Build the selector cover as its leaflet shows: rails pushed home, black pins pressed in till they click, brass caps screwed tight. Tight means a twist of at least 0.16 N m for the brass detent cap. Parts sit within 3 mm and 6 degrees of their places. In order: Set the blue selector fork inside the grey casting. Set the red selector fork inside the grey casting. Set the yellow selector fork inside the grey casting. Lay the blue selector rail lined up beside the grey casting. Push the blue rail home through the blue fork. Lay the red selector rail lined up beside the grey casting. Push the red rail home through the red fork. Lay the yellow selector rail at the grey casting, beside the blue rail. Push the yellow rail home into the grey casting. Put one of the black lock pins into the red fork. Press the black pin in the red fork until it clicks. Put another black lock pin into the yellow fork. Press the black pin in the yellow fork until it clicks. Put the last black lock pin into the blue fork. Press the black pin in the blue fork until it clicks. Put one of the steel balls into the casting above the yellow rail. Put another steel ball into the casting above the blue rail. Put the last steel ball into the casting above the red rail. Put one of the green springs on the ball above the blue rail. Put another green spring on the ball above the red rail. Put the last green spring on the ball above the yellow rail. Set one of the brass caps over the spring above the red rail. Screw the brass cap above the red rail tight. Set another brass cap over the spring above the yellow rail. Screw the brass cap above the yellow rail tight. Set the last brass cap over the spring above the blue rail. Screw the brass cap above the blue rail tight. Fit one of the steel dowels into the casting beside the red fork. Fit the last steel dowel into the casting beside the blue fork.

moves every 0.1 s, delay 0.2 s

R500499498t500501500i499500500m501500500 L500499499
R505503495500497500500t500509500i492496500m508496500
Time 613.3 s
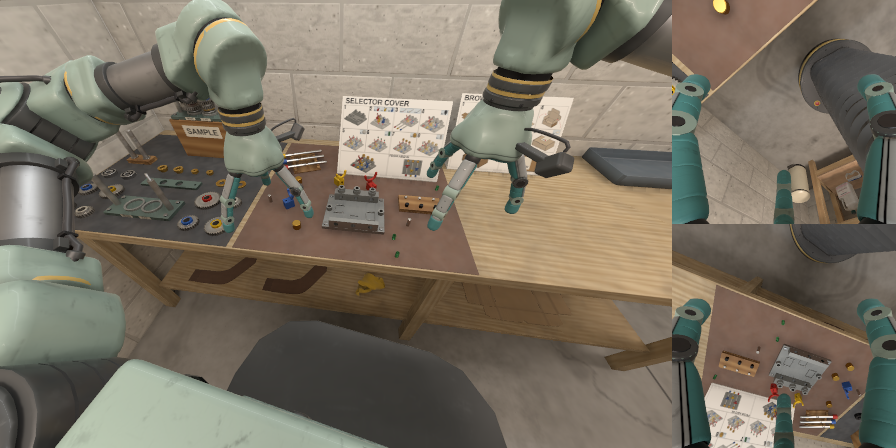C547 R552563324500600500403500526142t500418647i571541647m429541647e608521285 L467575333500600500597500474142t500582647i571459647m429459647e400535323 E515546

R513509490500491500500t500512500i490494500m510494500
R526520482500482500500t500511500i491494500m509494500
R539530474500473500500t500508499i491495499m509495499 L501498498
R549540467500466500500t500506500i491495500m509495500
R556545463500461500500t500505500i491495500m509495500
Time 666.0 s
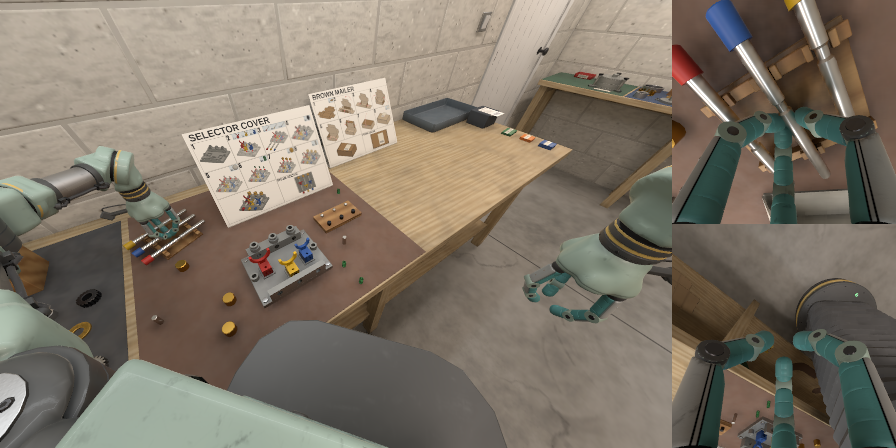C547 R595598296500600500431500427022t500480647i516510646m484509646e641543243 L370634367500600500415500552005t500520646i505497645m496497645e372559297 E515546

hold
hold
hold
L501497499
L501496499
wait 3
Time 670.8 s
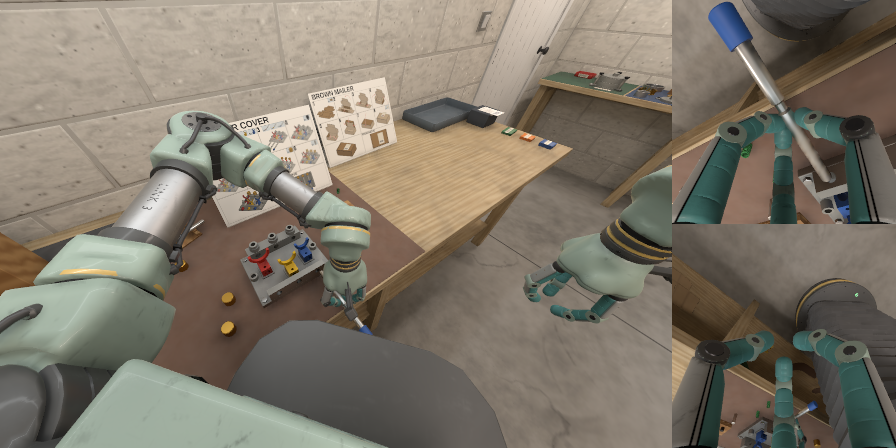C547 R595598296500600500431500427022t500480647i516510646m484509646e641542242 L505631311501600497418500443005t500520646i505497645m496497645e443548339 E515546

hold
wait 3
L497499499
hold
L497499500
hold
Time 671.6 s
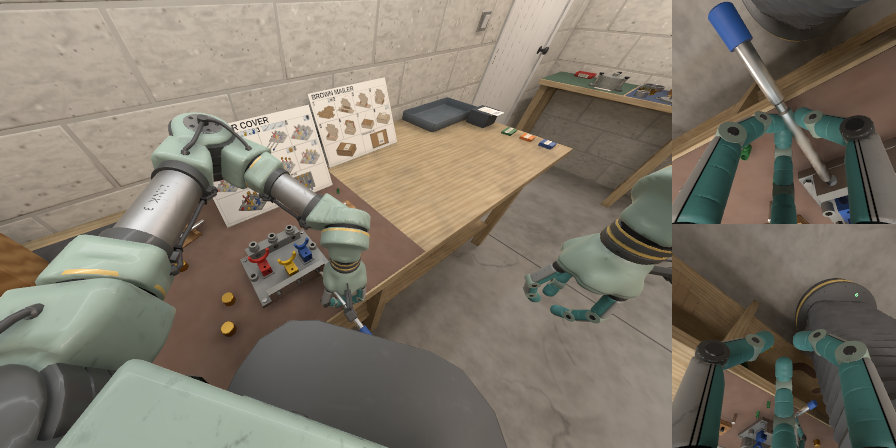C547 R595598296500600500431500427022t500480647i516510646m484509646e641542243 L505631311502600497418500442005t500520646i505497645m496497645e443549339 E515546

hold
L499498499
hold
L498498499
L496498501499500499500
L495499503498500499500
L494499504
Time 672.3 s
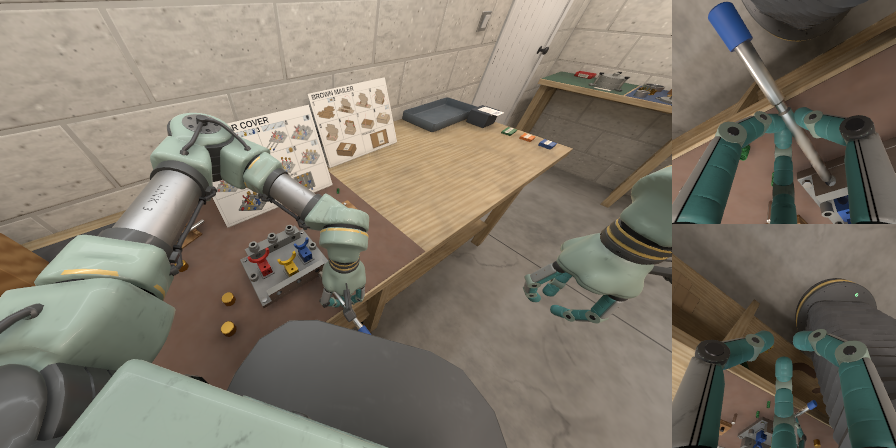C547 R595598296500600500431500427022t500480647i516510646m484509646e641542243 L504632312502600497418500442005t500520646i505497645m496497645e443549339 E515546

L494499505
L494498505
L495498506
L495498506
L495498506
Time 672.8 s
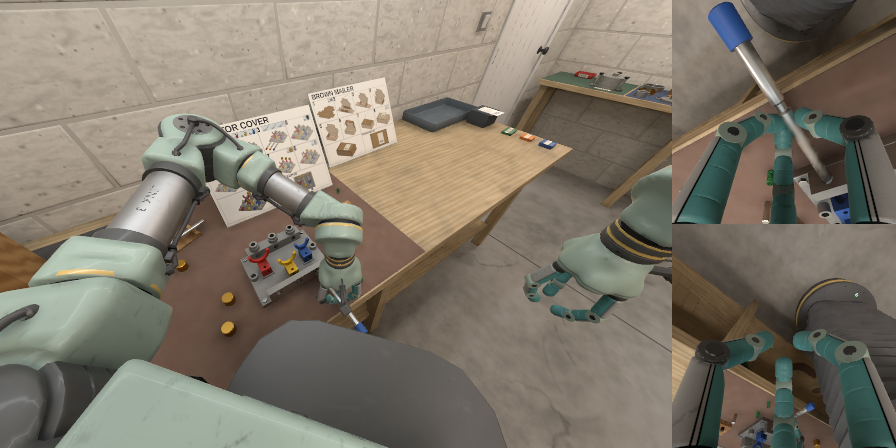C547 R595598296500600500431500427022t500480647i516510646m484509646e641542242 L502632314502600496418499442005t500520646i505497645m496497645e439549339 E515546

L494498505
L494498505
L494498505
L495498506
L495498506
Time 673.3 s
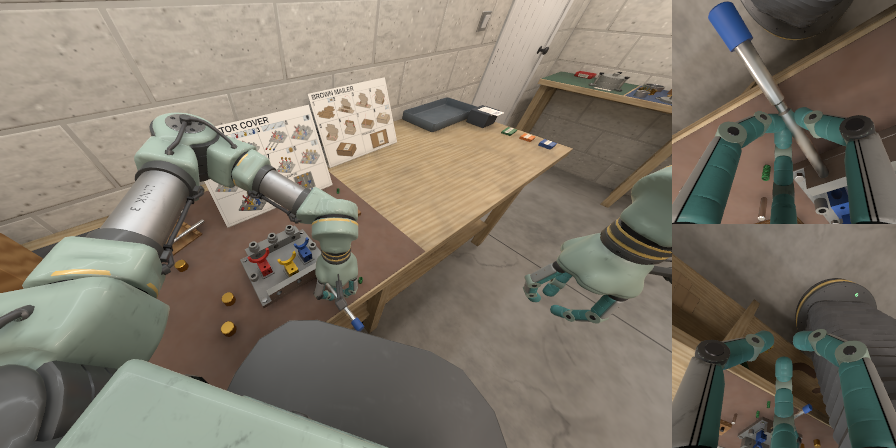C547 R595598296500600500431500427022t500480647i516510646m484509646e641542242 L501632316502600496418499442005t500520646i505497645m496497645e436549339 E515546

L495498505
L494498505
L494498505
L494498506
L495498506
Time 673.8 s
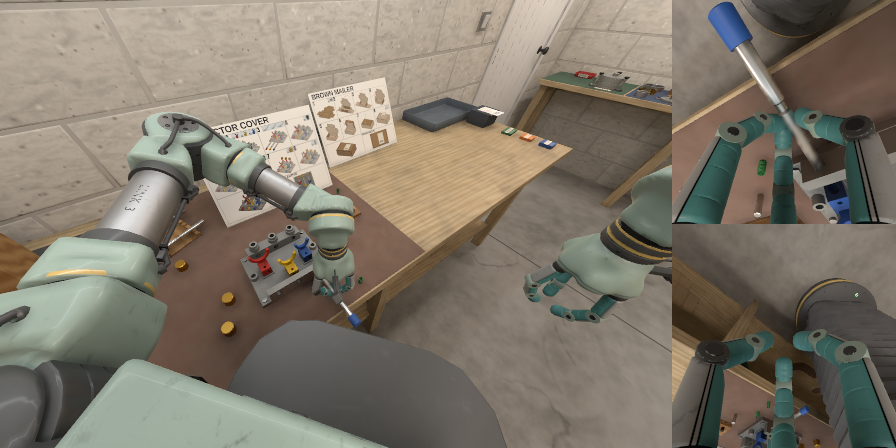C547 R595598296500600500431500427022t500480647i516510646m484509646e641542242 L499632318502600496418499443005t500520646i505497645m496497645e434548338 E515546

L495499506
L495499505
L495498505
L494498505
L494498505
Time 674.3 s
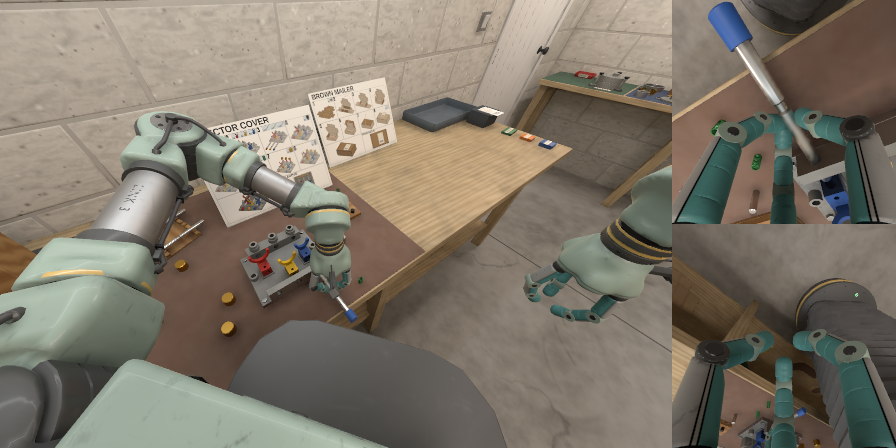C547 R595598296500600500431500427022t500480647i516510646m484509646e641542242 L497632321502600496418499442005t500520646i505497645m496497645e432548338 E515546

L495498505
L496498504
hold
hold
hold
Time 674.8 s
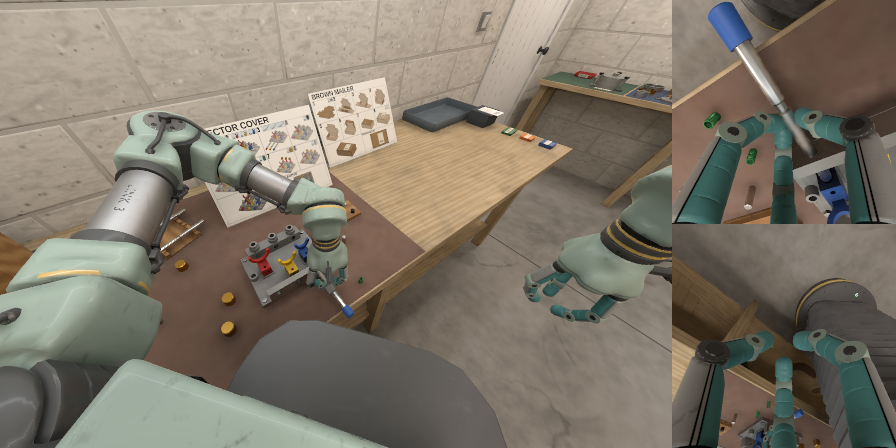C547 R595598296500600500431500427022t500480647i516510646m484509646e641542242 L496632323502600496418499442005t500520646i505497645m496497645e430548337 E515546

hold
L499499499t500482491i480512484m520512483
Lt500501500i499500500m501500500
Lt500501500i501499500m499499500
Lt500502500i502499500m498499500
Lt500503499i502499499m498499499
Lt500508500i510495500m491495500
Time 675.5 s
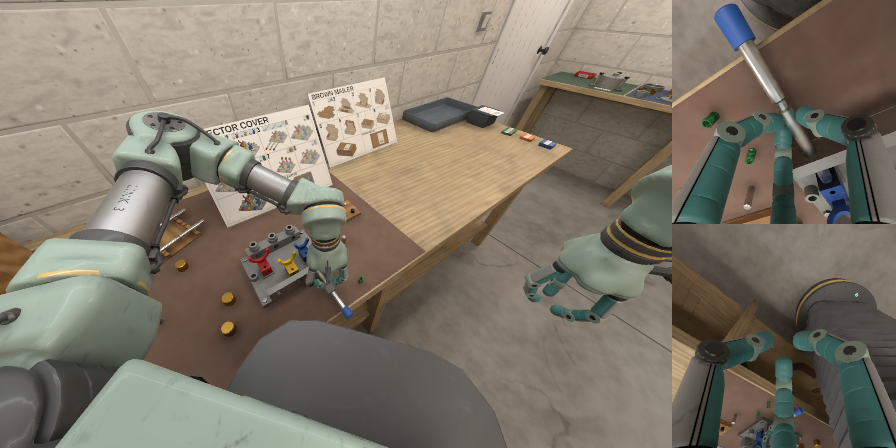C547 R595598296500600500431500427022t500480647i516510646m484509646e641542242 L495632324502600496418499442008t500522646i506496645m494496646e429548337 E515546

L499499499i512494501m486493500
Lt500503501i511494502
Lt500497500
Lt500495500
L499493499500498500500t500497500i503498500m497499501
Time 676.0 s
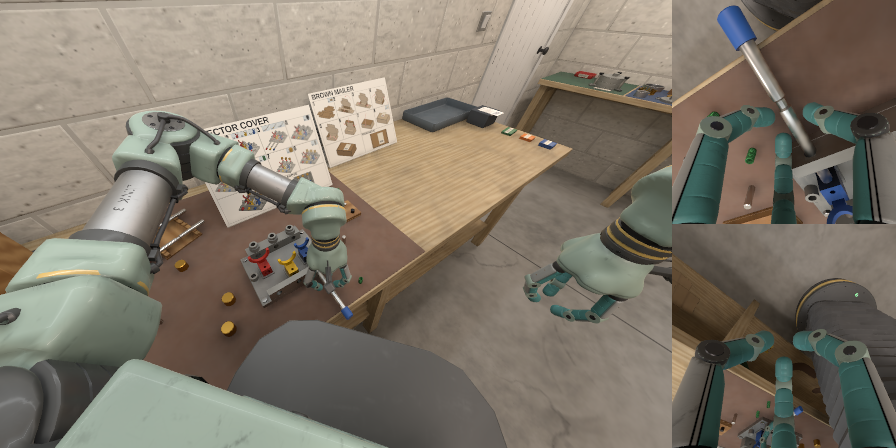C547 R595598296500600500431500427022t500480647i516510646m484509646e641542243 L495632324502600496418499442031t500530646i518490646m482489646e429548337 E515546

L499483499500493500500
L501475496500481501500
L505474489500465502500
L511478480501452502500
L517486471501445503500
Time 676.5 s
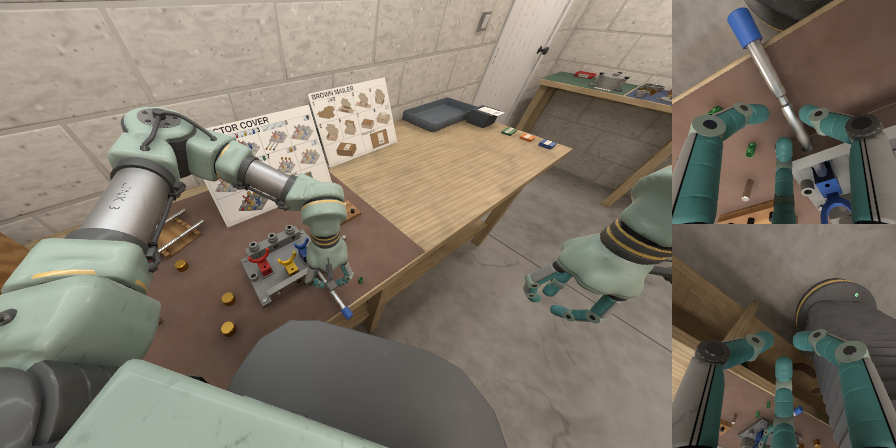C547 R595598296500600500431500427022t500480647i516510646m484509646e641542242 L495628324502600496422499437035t500525646i522487647m478487647e429546337 E515546

L520492465501442503500
L522495462501441502500
L522497462501440502500
L521498463501440501500e538527504
L517503469501445501500
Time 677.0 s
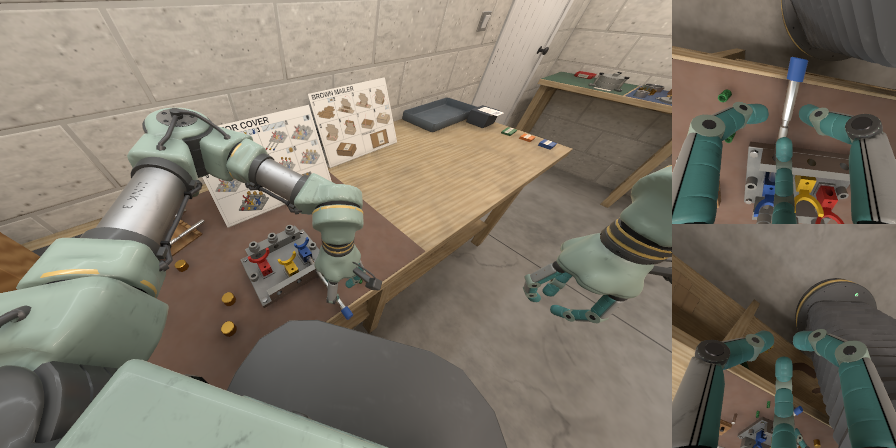C547 R595598296500600500431500427022t500480647i516510646m484509646e641542243 L502622313501600498484498401036t500526646i523487647m477487647e438547339 E515546

L511508479501454501500
L505510489501468500500
L501507495500482500500
hold
hold
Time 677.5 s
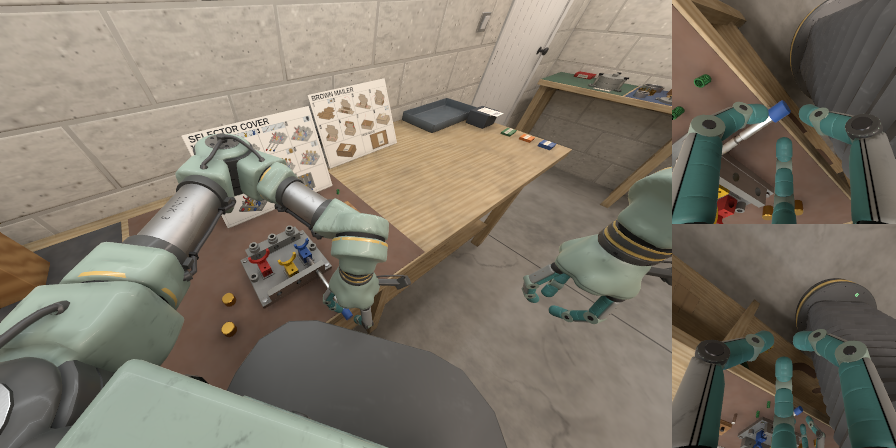C547 R595599296500600500431500427022t500480647i516510646m484509646e641543243 L508625302500600500552500414036t500526646i523487647m477487647e450558340 E515546

hold
hold
L498506499
L498512498
L497518498
L498518498
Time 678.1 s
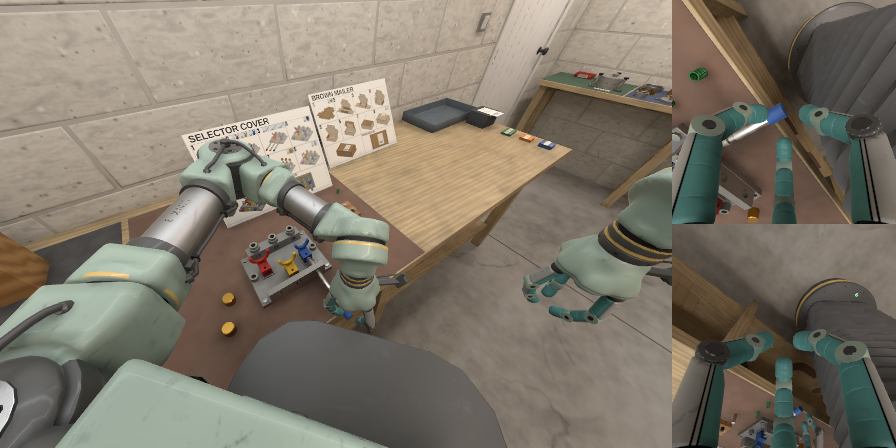C547 R595599296500600500431500427022t500480647i516510646m484509646e641543243 L509626302500600500557500418036t500526646i523487647m477487647e450560340 E515546

L498518499
L499516499
L499511499501500500500
hold
hold
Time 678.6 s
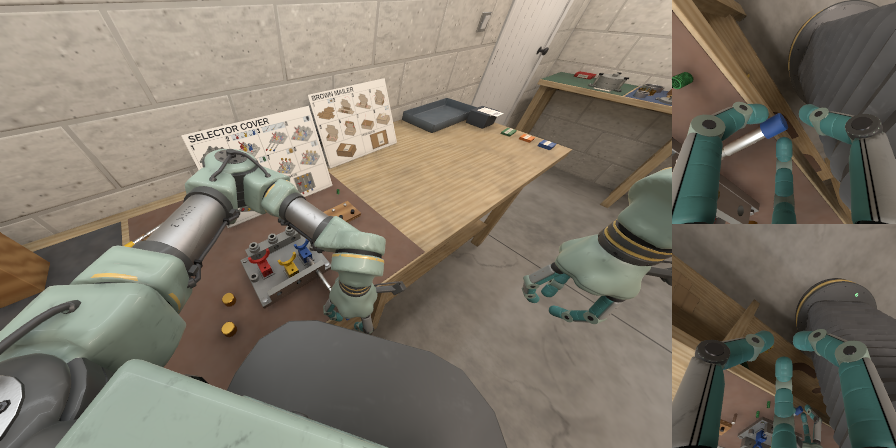C547 R595599296500600500431500427022t500480647i516510646m484509646e641543243 L508633302500600499557500418036t500526646i523487647m477487647e450565339 E515546

Lt500496500i497502500m504502500
Li496502500m505503500
Lt500495500i496502500m505503500
Lt500495500i496503500m505503500
Lt500495500i496503500m505503500
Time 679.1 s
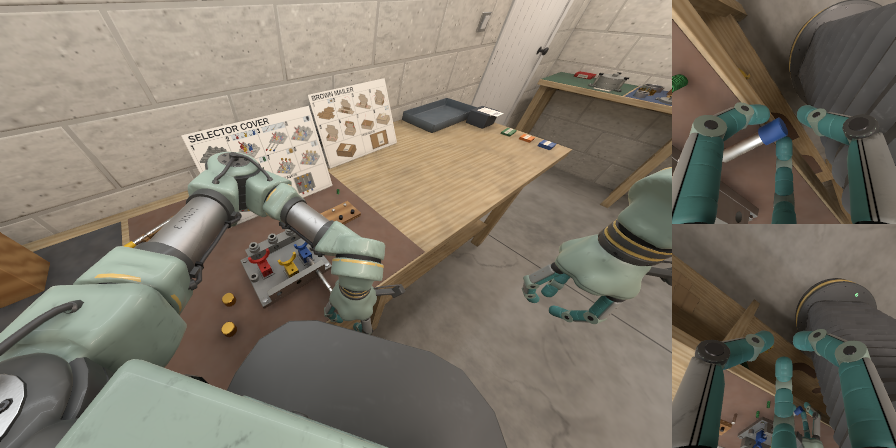C547 R595599296500600500431500427022t500480647i516510646m484509646e641543243 L508635302500600500557500418030t500523646i521488647m480489647e450566339 E515546

Lt500495500i496503500m505503499
Lt500495500i499500500m501500499
Lt500495500
Lt500495500
Lt500495500
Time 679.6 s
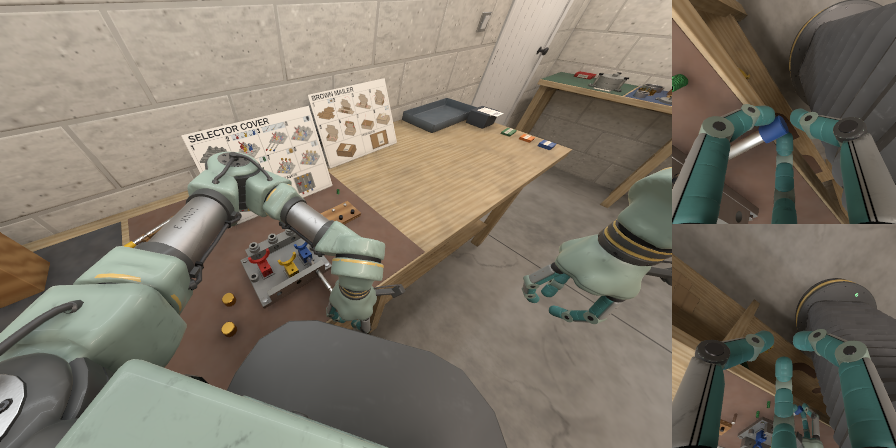C547 R595599296500600500431500427022t500480647i516510646m484509646e641543243 L508635302500600500557500418019t500515646i517491647m484492647e450566339 E515546

Lt500495500
Lt500495500
Lt500495500
Lt500498498i494503497m505503497
Lt500495496i489506495m510506495
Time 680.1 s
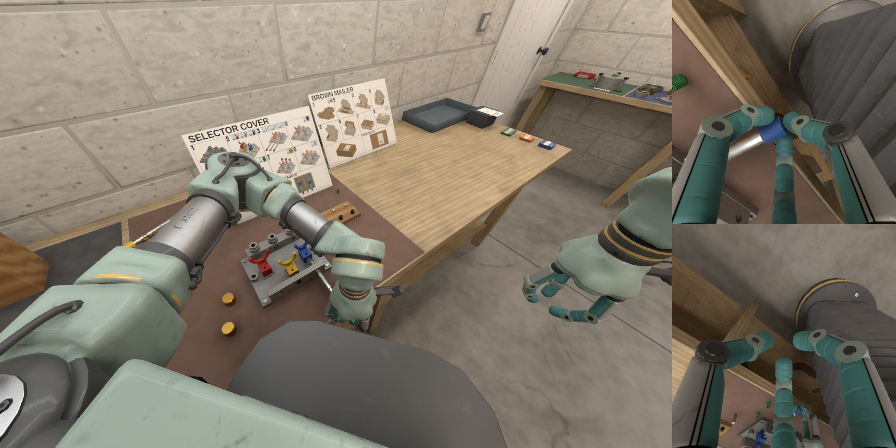C547 R595599296500600500431500427022t500480647i516510646m484509646e641543243 L508635302500600500557500418015t500508647i518490647m483491647e450566339 E515546

Lt500493495i486508493m514507493
Lm513506494
Li487506494
Lm512504495
Li487505494
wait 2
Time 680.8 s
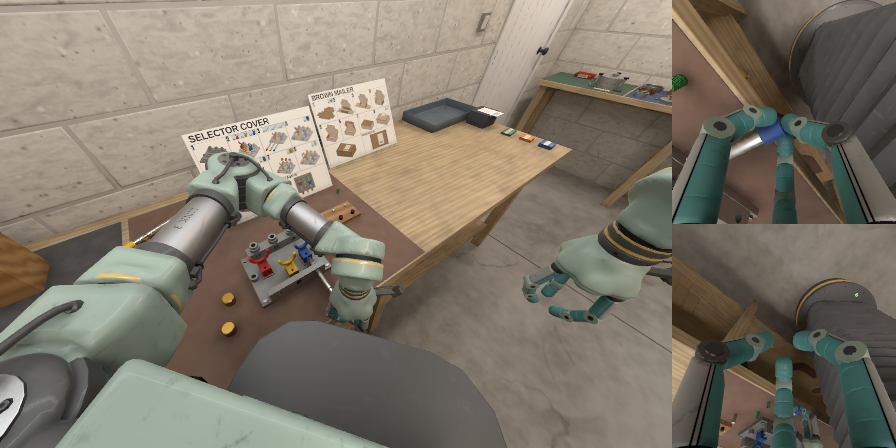C547 R595599296500600500431500427022t500480647i516510646m484509646e641543243 L508635302500600500557500418010t500506645i516492646m485493646e450566339 E515546

L499496499
L499494499
L498492500
L496491502
L489493513
L482495523
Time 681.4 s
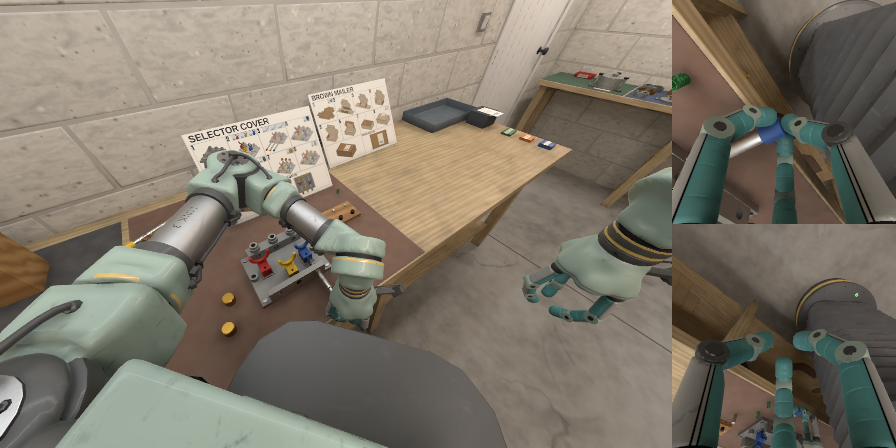C547 R595599296500600500431500427022t500480647i516510646m484509646e641543243 L508634302500600500557500418010t500505645i516492646m485493646e450565339 E515546

L480497526
L482498523
L485499519
L487499517
L487499517
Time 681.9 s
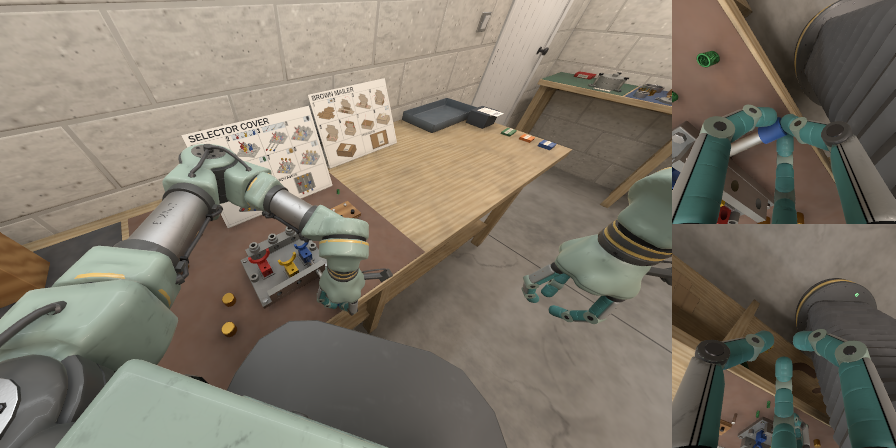C547 R595599296500600500431500427022t500480647i516510646m484509646e641543243 L503633310500600500557500418010t500505645i516492646m485493646e441562339 E515546

L487499516
L487499516
L487499515
L489499512t500495497i487504494m513504494
L491499510
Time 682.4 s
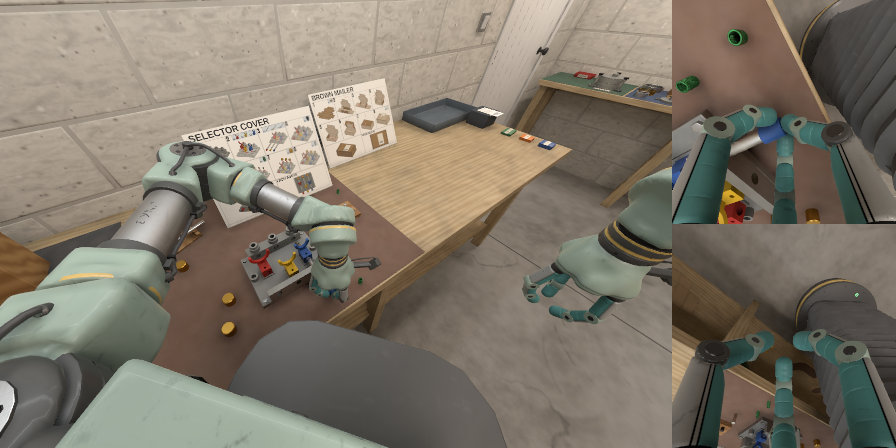C547 R595599296500600500431500427022t500480647i516510646m484509646e641543243 L498633316500600500557500418010t500505645i516492646m485493646e433560338 E515546

L492499509
L493499509
L492499509
L492499510
L491498510
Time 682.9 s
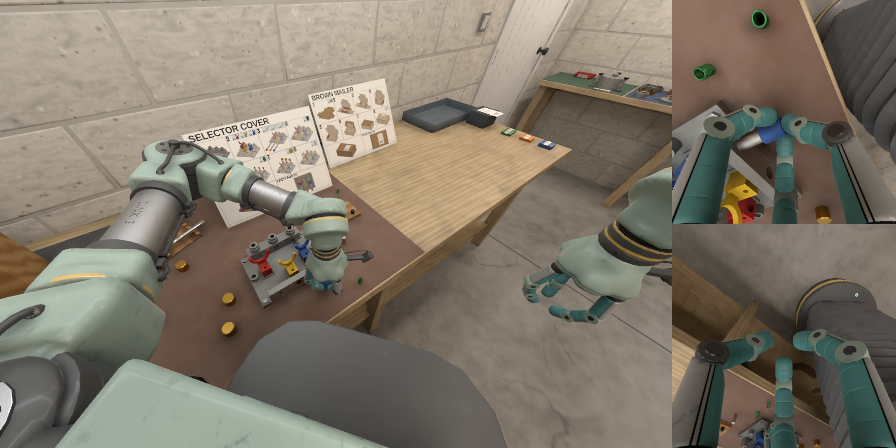C547 R595599296500600500431500427022t500480647i516510646m484509646e641543243 L495633321500600500557500418010t500505645i516492646m485493646e428559338 E515546

L491498510
L491499510
L492499509
L493499507
L494498506
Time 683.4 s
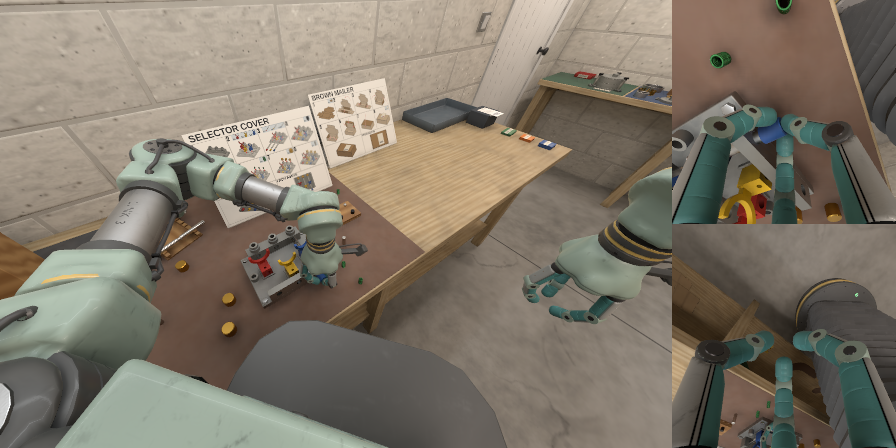C547 R595599296500600500431500427022t500480647i516510646m484509646e641543243 L492633325500600500557500418010t500505645i516492646m485493646e424558337 E515546

Li486503494
hold
L497499502
hold
hold
